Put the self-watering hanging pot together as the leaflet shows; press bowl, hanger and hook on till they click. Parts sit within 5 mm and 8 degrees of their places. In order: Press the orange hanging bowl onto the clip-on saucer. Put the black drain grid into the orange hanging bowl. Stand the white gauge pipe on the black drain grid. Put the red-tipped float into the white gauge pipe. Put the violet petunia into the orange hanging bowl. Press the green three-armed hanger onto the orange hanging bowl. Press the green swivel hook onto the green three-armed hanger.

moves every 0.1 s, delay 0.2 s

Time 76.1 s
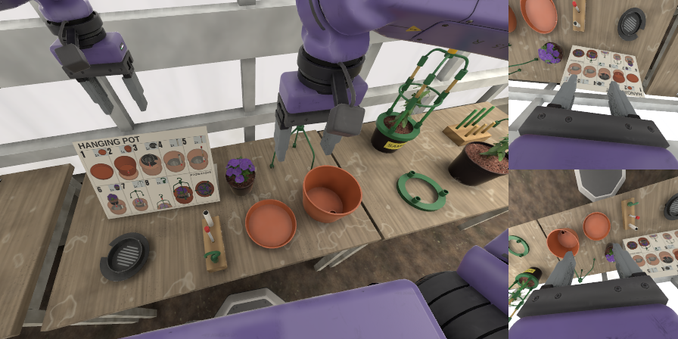C554 R520569307499600500401499483054e601528283 L434571337500600500401500486040e407515258 E490554

R540546522499499502500e534545499 L555537474500515500500e505499503
R541547523 L554540474500516500500e507501508
R540547523500499501500 L552543474500516500500
R540547523500499502500 L551545474500516499500
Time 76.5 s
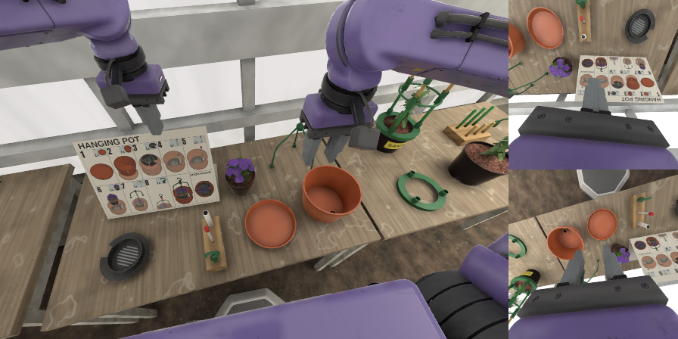C554 R532583314497600499402496482036e612542283 L450582329499600500400499502000e408515258 E490554

R541547522 L550547474500516499500
R542547522500499502500 L549548475500516499500
R541548523 L549548475500516500500e523508524
R541548523500498501500 L550546475500516500500
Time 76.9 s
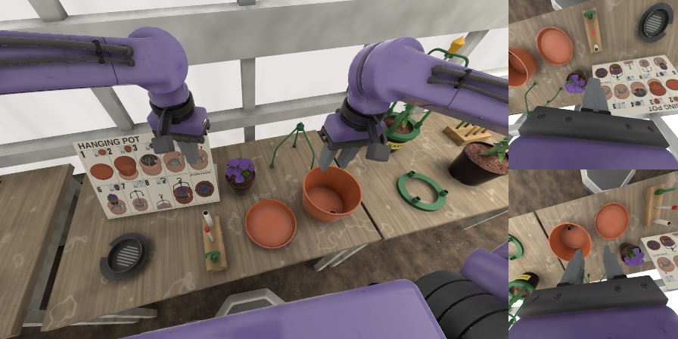C554 R545599322494600498402494481036e620556279 L467597321499600500402499520000e414515263 E490554

R541548524500498501500 L552544475500515499500
R541547523500499502500 L554541475500514499500
R542547523500499502500 L555540474500513499500
R542547523500499502500 L557537473500512499500
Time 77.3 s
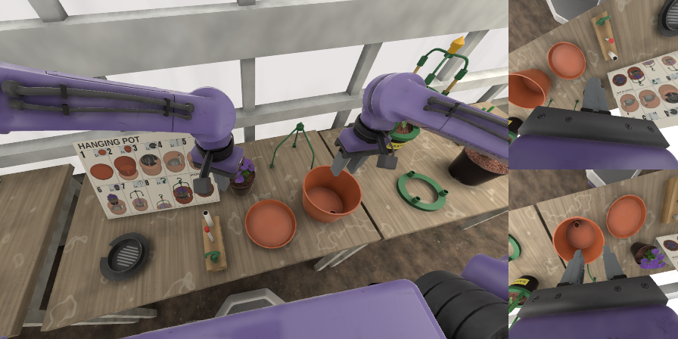C554 R559615330492600498403492479036e625566273 L484612313499600500407499537000e425518271 E490554

R541547523 L558535473500512499500e548516518
R541547523500499501500 L558533474500511499500e549518515
R541547524500499502500 L556530476500510499500e549520512
R540546523 L547525479500509500500e542518508
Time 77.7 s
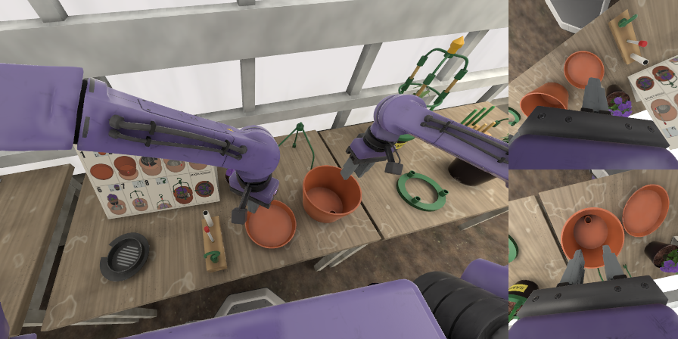C554 R572630337490599497403490478036e626570270 L502624304499600500413499550000e441523277 E490554

R538543522501499502500 L536519484500507500500e530517508
R531535518501499501500 L522511490e516512506
R523526515
R513515510 L503502499
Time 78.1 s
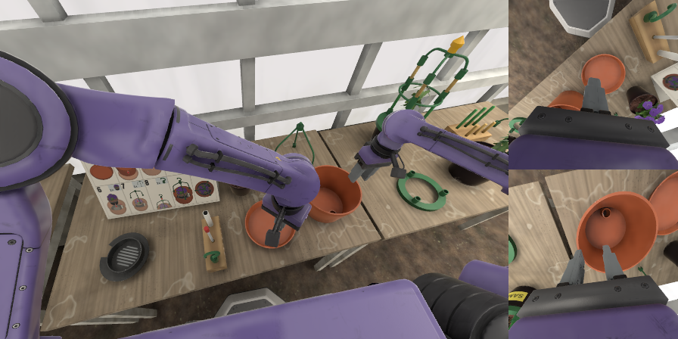C554 R585645344488599496404487477036e625571272 L517632297499600500419499558000e452529280 E490554

R506507505
hold
hold
hold
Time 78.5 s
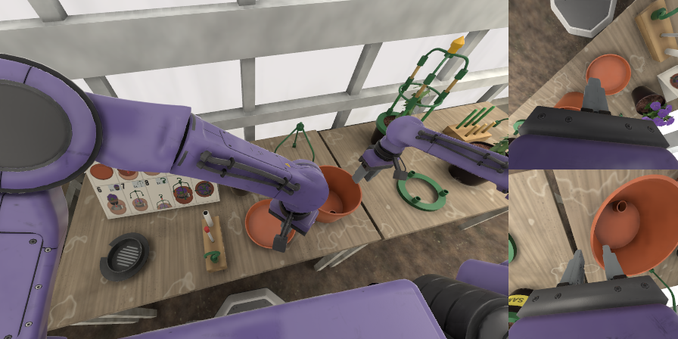C554 R590651347488599497404487476036e625571274 L519633297500600500419500559000e453529280 E490554

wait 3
R499499500
hold
hold
R497510500
R496521500
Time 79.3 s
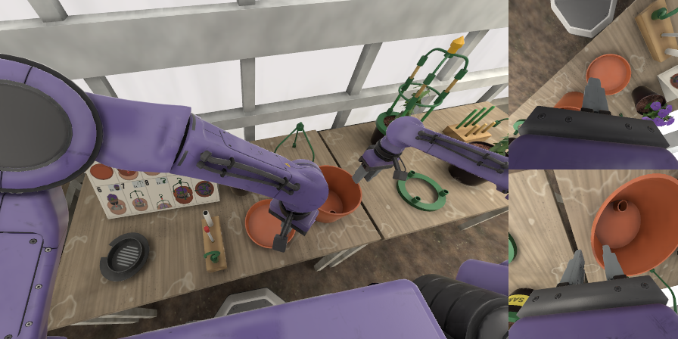C554 R590651347488599497404487476036e625571274 L519633297500600500419500559000e453529280 E490554

R495532499
R495535500500500501500
R496531499
R496525499
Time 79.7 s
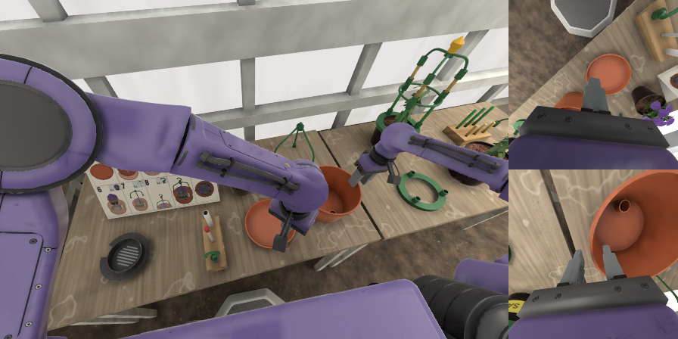C554 R589659347487599497404487476036e623571277 L519633297500600500419500559000e453529280 E490554

R498515499
hold
hold
hold
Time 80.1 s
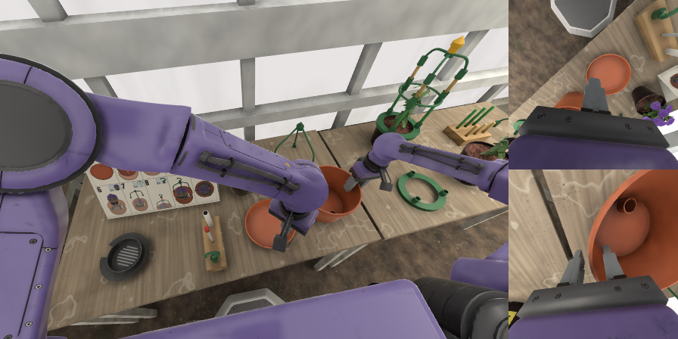C554 R588665347487599497404486477036e622571280 L519633297500600500419500559000e453529280 E490554

hold
R500500500500500500464
hold
hold
hold
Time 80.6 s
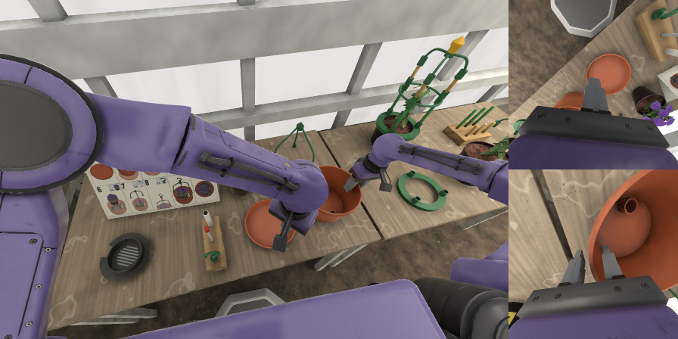C554 R588666347487599497404486477009e622572280 L519633297500600500419500559000e453529280 E490554

R498493500500499500500
R496482500500498500500
R489471499500494500500
R478463497500488500500e503497495
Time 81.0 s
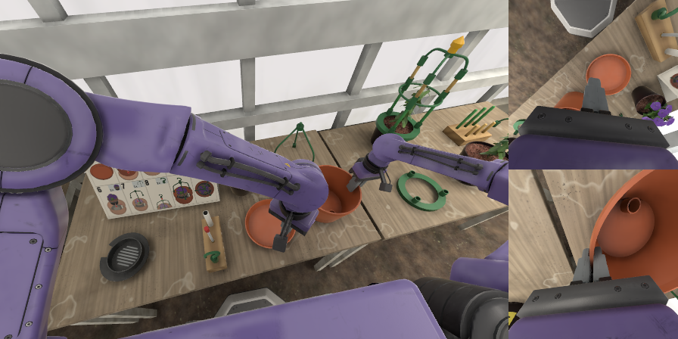C554 R588665347487599497404487476009e622571279 L519633297500600500419500559000e453529280 E490554

R467458496500482500500
R460457496500478500500
R457460496499477501500
R457464496499476501500
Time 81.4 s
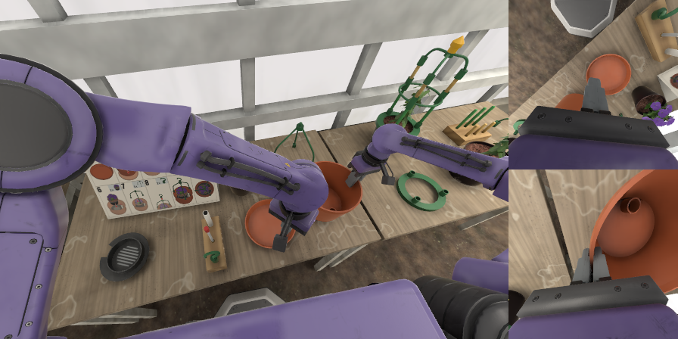C554 R580653346488599495408487463009e622570279 L519633297500600500419500559000e453529280 E490554

R458470496499476501500
R458476496500476501500
R459482495500476500500
R460487494500476500500
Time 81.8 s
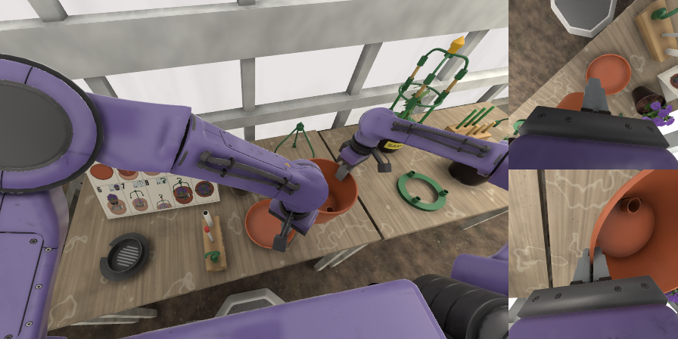C554 R567642345490599492422487439009e619565284 L519633297500600500419500559000e453529280 E490554

R461491495500476500500e483493521
R462495495500476501500
R462498494499476501500
R462501495500476501500
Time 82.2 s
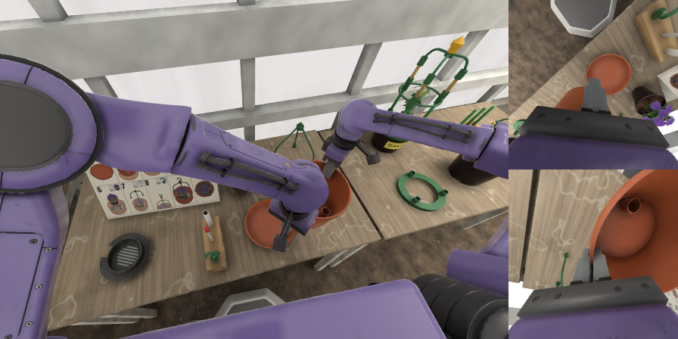C554 R554637344493599490441487420009e613562292 L519633297500600500419500559000e453529280 E490554

R461503495500476501500
R460506496500476501500
R459509496499476500500
R457514494499476500500e468505526
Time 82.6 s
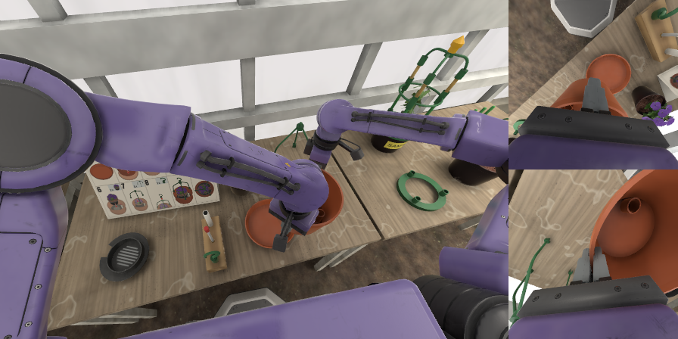C554 R541638342496599488465488407009e605560299 L519633296499600500419500559000e453529280 E490554

R454518494500475500500e465509526
R452524495501476500500
R450530496502476500500
R448535497503478500500
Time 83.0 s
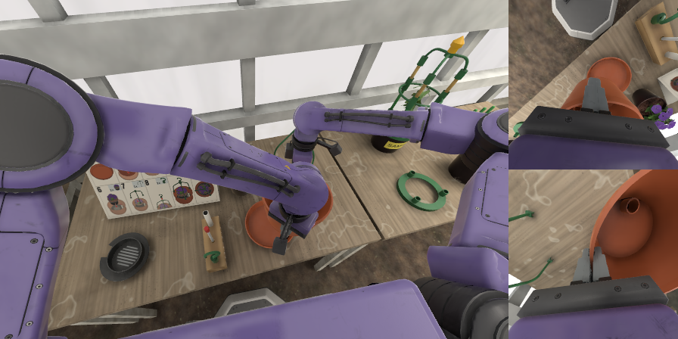C554 R528642343498599485493485401009e593562308 L518634295499600498419500559000e453530280 E490554

R452535498503481500500
R460531498504486500500e464518514
R473523499505492500500e477514508
R485514499
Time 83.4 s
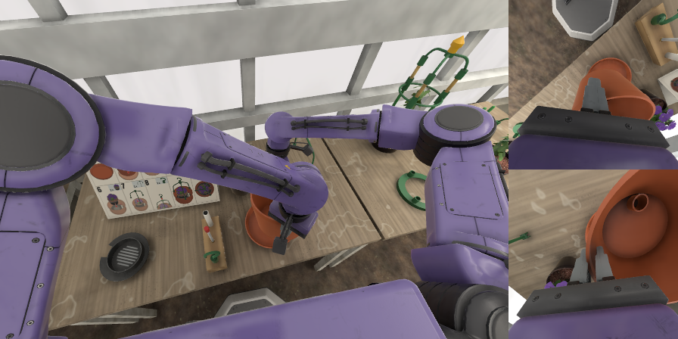C554 R512651342502598482521482404017e578568315 L519634295499600498419500559000e453530281 E490554

R494508500
hold
hold
hold
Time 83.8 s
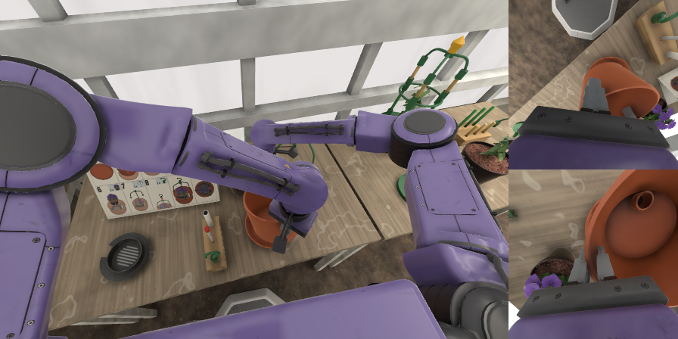C554 R507655342503598482528482406018e574570317 L519634295499600498419500559000e453530281 E490554

L501497502
L502498500
L502498497
L502498496
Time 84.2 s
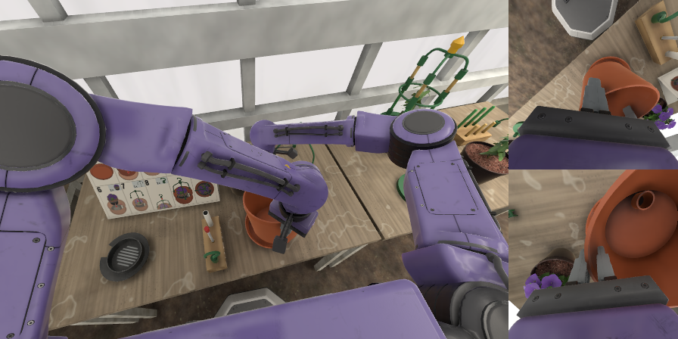C554 R507655342503598482528482406018e574570316 L519634295499600498419500559000e453530281 E490554

L502499495e500498499
L501501492e499501501
Le498502502
L500500497
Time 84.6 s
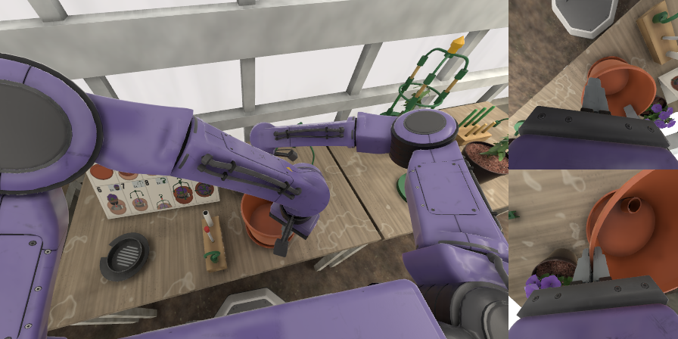C554 R507656342503599486525486404009e575570316 L519634294500600500419500559000e453529280 E490554

hold
hold
R500503501501499500500 L500508501
R500506502502499500500 L499517504e501513509
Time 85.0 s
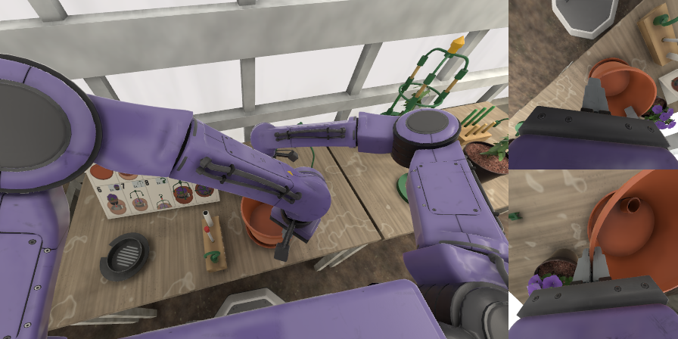C554 R507656342503599487525487404009e576570316 L519634293500600500419500559000e453529280 E490554

R500511502 L498529507e501522516
R500514501 L498535509500500499500e499530520
R500515500 L498533509e497531520
R500514500 L499528507e495529517
